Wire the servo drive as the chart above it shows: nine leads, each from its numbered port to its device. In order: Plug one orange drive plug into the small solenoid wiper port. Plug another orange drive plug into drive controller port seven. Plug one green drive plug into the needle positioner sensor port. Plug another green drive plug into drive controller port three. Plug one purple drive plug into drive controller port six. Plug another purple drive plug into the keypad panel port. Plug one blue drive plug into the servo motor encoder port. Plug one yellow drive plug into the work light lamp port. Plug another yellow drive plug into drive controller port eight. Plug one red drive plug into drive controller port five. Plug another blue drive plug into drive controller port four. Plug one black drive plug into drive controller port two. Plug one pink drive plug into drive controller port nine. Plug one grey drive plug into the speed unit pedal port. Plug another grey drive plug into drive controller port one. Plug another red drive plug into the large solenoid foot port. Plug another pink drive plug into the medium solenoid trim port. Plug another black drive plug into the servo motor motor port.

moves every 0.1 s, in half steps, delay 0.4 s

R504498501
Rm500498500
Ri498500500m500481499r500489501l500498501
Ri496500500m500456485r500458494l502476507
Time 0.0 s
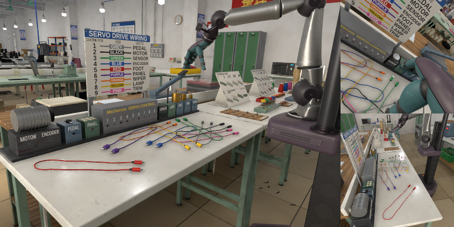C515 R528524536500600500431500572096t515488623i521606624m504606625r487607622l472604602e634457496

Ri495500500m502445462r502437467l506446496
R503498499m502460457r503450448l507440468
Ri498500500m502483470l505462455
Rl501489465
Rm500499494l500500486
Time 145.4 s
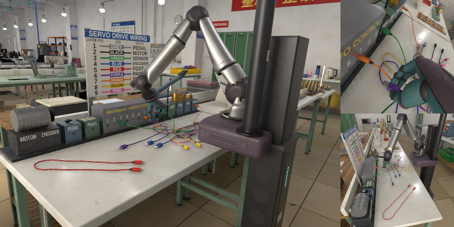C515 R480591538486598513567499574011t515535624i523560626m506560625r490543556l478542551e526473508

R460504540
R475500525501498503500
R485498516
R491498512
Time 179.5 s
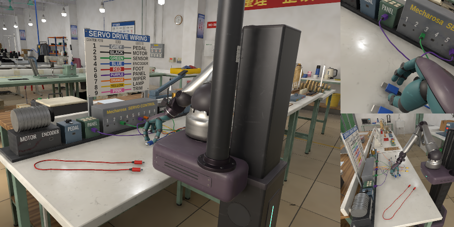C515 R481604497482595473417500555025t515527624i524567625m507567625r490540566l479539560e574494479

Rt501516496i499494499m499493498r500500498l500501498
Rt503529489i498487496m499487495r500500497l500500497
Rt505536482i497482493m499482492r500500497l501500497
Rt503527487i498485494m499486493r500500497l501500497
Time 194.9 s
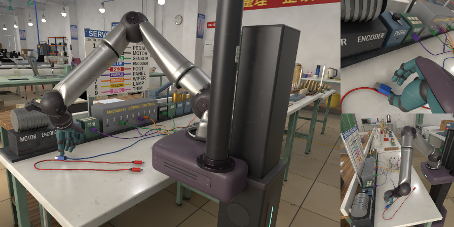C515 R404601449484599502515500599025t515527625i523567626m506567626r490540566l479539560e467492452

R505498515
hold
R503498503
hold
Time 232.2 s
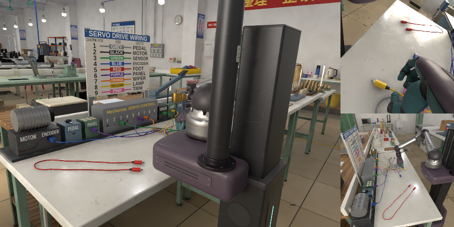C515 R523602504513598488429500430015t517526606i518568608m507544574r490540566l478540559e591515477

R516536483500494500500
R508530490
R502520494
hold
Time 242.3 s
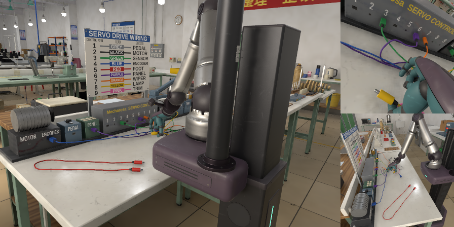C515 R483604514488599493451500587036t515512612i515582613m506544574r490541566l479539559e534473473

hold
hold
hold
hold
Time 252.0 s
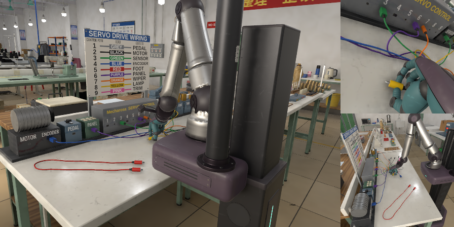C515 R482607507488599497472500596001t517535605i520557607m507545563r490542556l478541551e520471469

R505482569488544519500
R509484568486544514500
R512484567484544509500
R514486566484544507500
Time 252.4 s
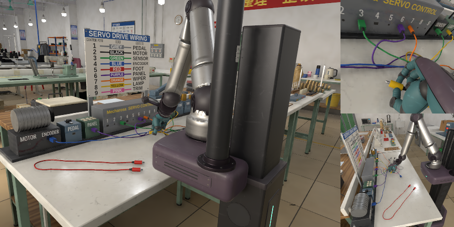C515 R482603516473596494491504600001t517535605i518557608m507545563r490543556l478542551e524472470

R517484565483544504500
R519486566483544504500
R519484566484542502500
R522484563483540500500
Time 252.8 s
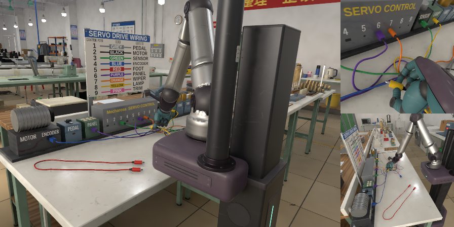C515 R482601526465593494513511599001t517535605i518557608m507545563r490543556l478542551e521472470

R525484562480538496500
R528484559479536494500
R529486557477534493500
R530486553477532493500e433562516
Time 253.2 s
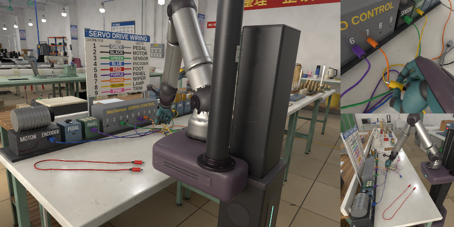C515 R485599538461592493539523589001t517535605i518557608m507545563r490543556l478542551e500475465

R529490546478530496500e454556525
R522492532486522497500
R513496516
R507498505498504499500
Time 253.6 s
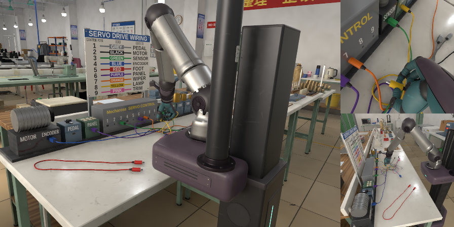C515 R489597548461592490556532576001t517535605i518557608m507545563r490543556l478542551e485484465

hold
hold
hold
hold
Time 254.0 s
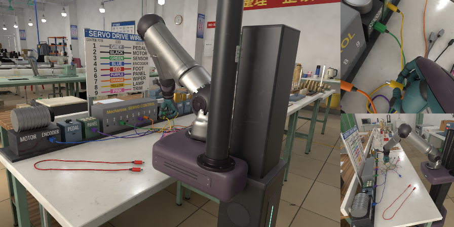C515 R492596553462591487565537566001t517535605i518557608m507545563r490543556l478542551e481488468

hold
R477504521
R451512541501498503500
R431516559
R428518562501498503500
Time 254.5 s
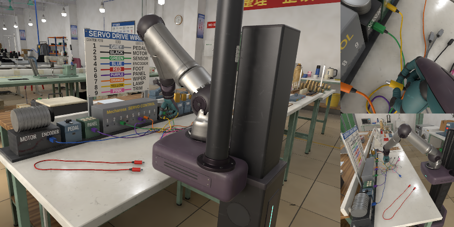C515 R493596553462591487565537566001t517535605i518557608m507545563r490543556l478542551e481489468

R441512552
R457506539502498501500
R473500524
R483498515
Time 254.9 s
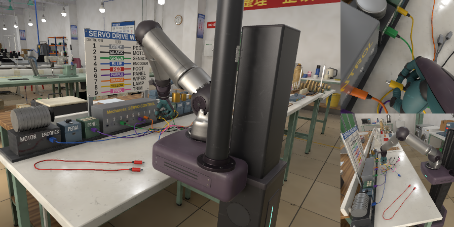C515 R485598559461591487565537567001t517535605i518557608m507545563r490543556l478542551e479493470

R489498511
R490500509
hold
hold
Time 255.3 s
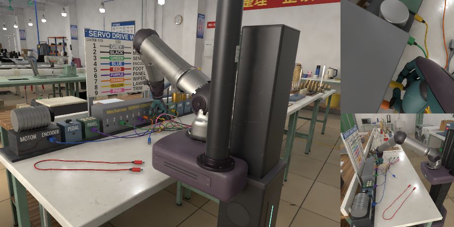C515 R477599566461591487564537567001t517535605i518557608m507545563r490543556l478542551e477500474

hold
hold
hold
Rt506520489i505480486
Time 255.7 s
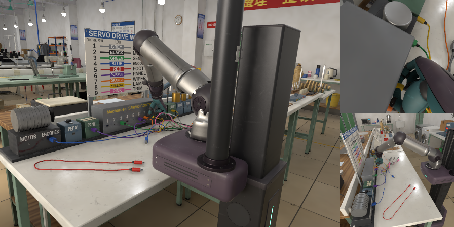C515 R477599567461591487564537567001t516535605i518557608m507545563r490543556l478542551e477501475

Ri505480485
Rt505521488
Ri505480485
R491496501500502500500
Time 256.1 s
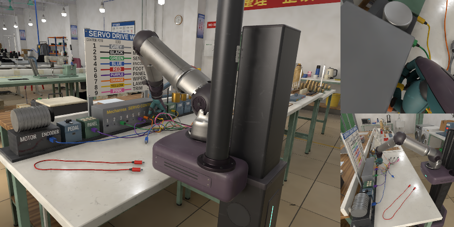C515 R477599567461591487564537567001t516535605i518557608m507545563r490543556l478542551e477501475

R487496501
R484496502498502499500
R483496504498502499500
R481496505
R478496506500502500500
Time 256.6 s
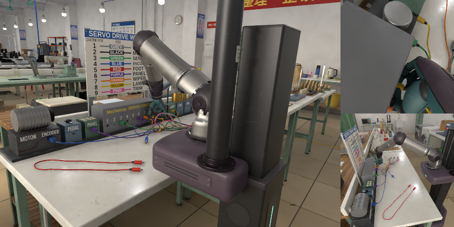C515 R476599567461591487565537567001t517535605i519557608m507545563r490543556l478542551e476501474

R478496506
R477496508
R483496506t506520489i505479485
hold
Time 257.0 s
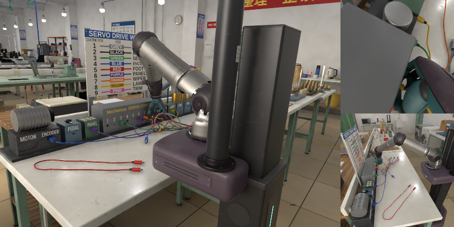C515 R476599567461591487566537565001t516535605i518557608m507545563r490543556l478542551e476502475

Rt504520488
hold
hold
R491496501502496501500
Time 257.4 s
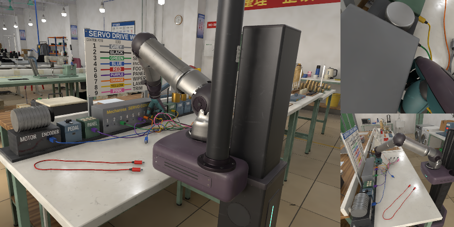C515 R475599568461591487567537564001t516536605i518557608m507545563r490543556l478542551e475503475

R498496499
R503498497
R508498497500496500500
R508498497
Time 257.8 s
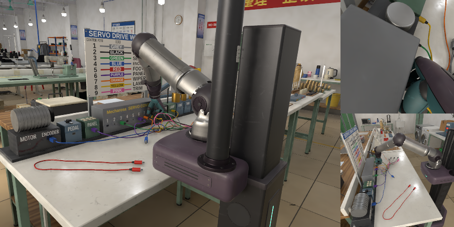C515 R474599568461591488567537564000t515536605i518557608m507545563r490543556l478542551e475503475

R506498496
hold
hold
R503498499
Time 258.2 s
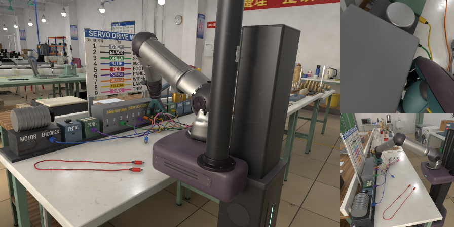C515 R475599568461591487566537566001t516536605i518557608m507545563r490543556l478542551e476502475

Rt503516491i504484489
Rt501506497i501494497
R503498499t500499500i500501500
Rt500496501i500502500
R503500499t500495501i500504499
Rt500493500i499507499m500499505r500498504l501498502
Rt501494500m500498507r500499503l500499503
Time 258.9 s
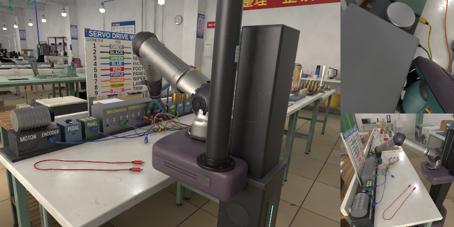C515 R475599568461591487565537566002t516535605i518558608m507545563r490543556l478542551e476502475

Rt501499500i499503500m500498507r500498507l500499504
R501496498m500500506r500500504l500499503
R503480497502500501500m500500504r500500504l500500502
R507464492504500500500t500501500m500500503r500500502l501498503
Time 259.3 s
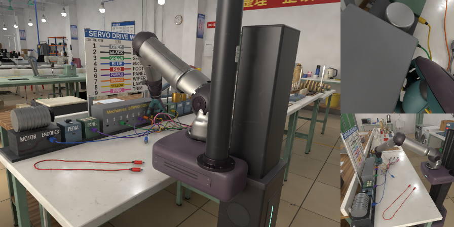C515 R475599568461591487565537566011t516528606i518564607m507545566r490542558l478541552e476502475

R516454483515498495500r500500502l501499503
R524454473529496488500
R529462464542496482500r500499501l500500502
R533466461549496481500r500499501l500500501
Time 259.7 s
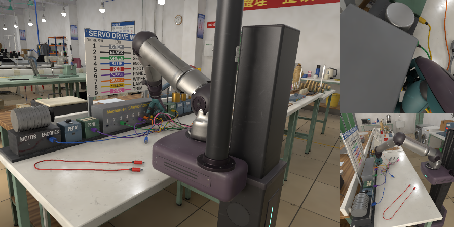C515 R475598568461591487565537566011t517528606i517566608m507543573r490541563l478540556e476501474

R530472462546496482500
R528478468540498486500
R519486480525498491500
hold
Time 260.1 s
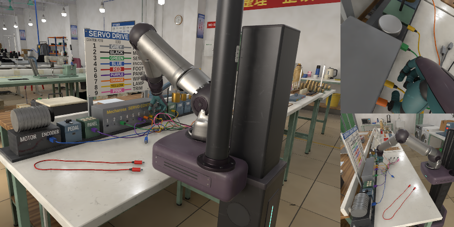C515 R479592565466594499566525571011t517529606i517566608m507543574r490541565l479539559e474495466

R505496498505500498500
hold
hold
hold
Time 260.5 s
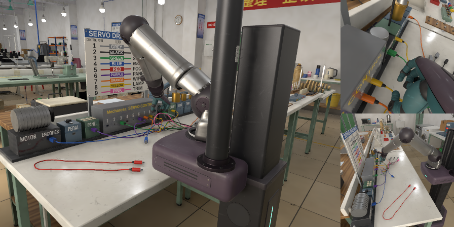C515 R483588560474594520566502576011t517529606i517566608m507543574r490540566l479539559e469492454

hold
hold
R503502499
hold
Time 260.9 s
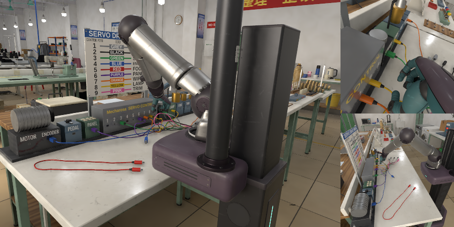C515 R484588560475594522566500576011t517529606i517566608m507543574r490540566l479539559e468492453

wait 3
R496502466498516499500t500497500i500502500
R489504431498534499500
R478504388496556499500i500502500
R473498362497570497500e394620339
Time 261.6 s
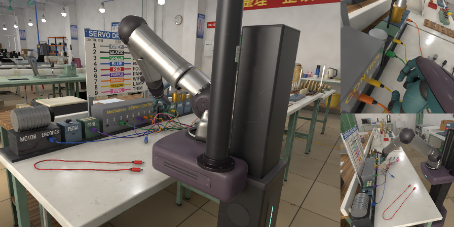C515 R484588560475594522566500576011t517529606i517566608m507543574r490540566l479539559e468492453

R471496346495580496500
R470494337495584496500
R471496335495586496500
R472496334493588497500
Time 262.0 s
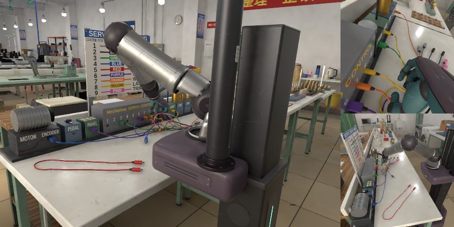C515 R482589549480595525579501561015t517526606i517568608m507543574r490540566l479539559e459499443

R473498332492588499500
R472498334491588501500
R472498334491588501500e507514438
R474498334491588501500
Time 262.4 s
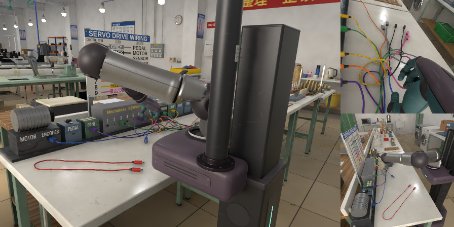C515 R477589523494596529598501519015t517526606i517568608m507543574r490540566l479539559e448516417

R474498334490588503500
R474500334490588504500
R474500334490588504500e520484450
R477506338491586505500e522488444
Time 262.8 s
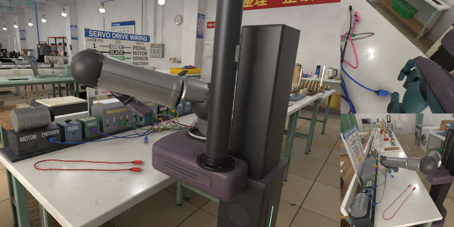C515 R473589492508597524593501464015t517526606i517568608m507543574r490540566l479539559e448521401

R479526354491578505500e519500447
R481550374493566506500
R487566404494552504500
R491568432497538503500
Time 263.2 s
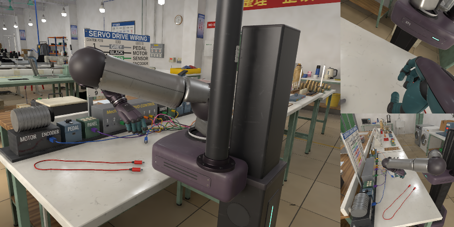C515 R468589465515598515565501424015t517526606i517568608m507543574r490540566l479539559e452519392

R497548460
R499526480
R501508492499504502500
R503502497499502502500
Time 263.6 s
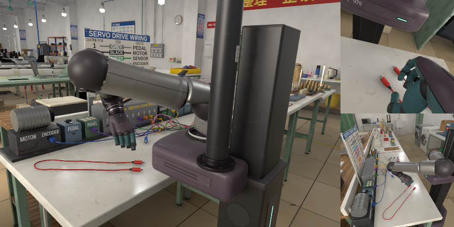C515 R466598447517598507538500407015t517526606i517568608m507543574r490540566l479539559e454522385

hold
hold
R519512506500496500500t500499500i500501500
R534524512500490500500e493522506
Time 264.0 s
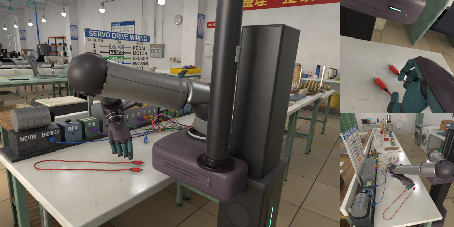C515 R465602444517598506533500406015t517526606i517568608m507543574r490540566l479539559e454522384

R540534514500490500500e491528505
R534536512500490500500e491528505
R525534508e493524508
R516530504e494522504
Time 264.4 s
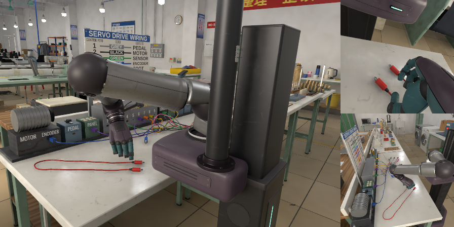C515 R467603444516598506534500406015t517525606i517568608m507543574r490540566l479539559e454523385

R508520501
hold
hold
Rt500505500i500495500
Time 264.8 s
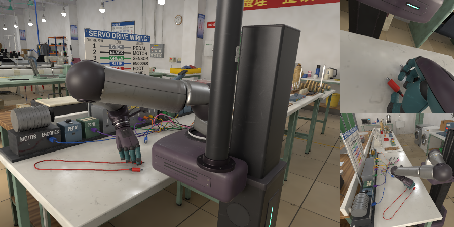C515 R472609446516598507539500408016t517525606i517569608m507543574r490540566l479539559e452527386

hold
Ri500495500
Ri501495500
Ri501495500
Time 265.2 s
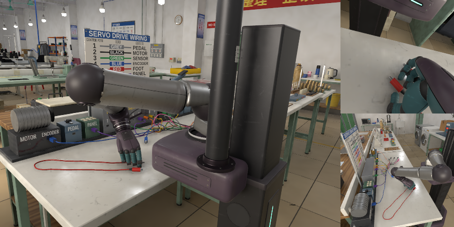C515 R472610446516598507539500408015t517526606i517568608m507543574r490540566l479539559e452529386

Rt500502500i501495500
Rt500503500i500495500
Ri500498500
Rt500503499i500497498m500500499l500500499
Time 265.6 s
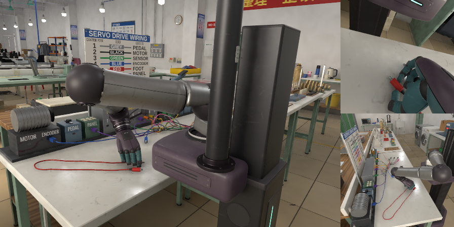C515 R472610446516598507539500408007t518530606i518561608m507543574r490540566l479539559e452529386

Rt501507497i501494496m500500497r500500497l501500498
Rt501509495i502491494l501500497
Ri502491495m500500497r500500497
Rt501508497i502491497m500500497r500500497l501500497
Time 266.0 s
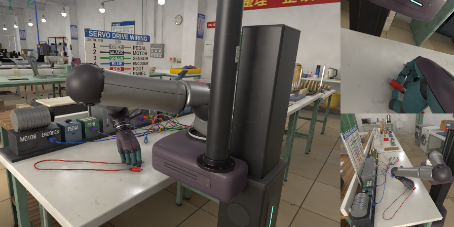C515 R472610446516598507539500408004t517532606i518558608m507543574r490540566l479539559e452529386

Rt501504499i501494498m500500497
Rt500502499i500495498m500500497r500500497l500500498
Rm500500497r500500497l500500498
Rm500500497l500501498
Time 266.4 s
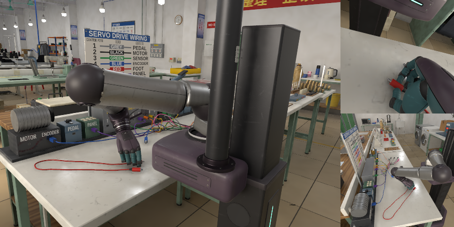C515 R472611446516598507539500408002t517534605i519558607m507543570r491540562l479539556e452529386

Rm500500497r499501498l500501498
hold
R502492501m500501498r500501499l500501499
R502480501
